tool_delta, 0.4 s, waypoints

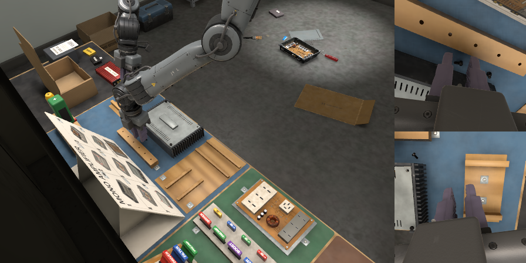R -315 736 907, -21 94 -28, -80 0 60, 17. L -259 825 723, 0 100 -1, -82 0 58, 22. Base. Camera 868, -5 75 66, 100 7 0

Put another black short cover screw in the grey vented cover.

R500500500 L489501505499500498500
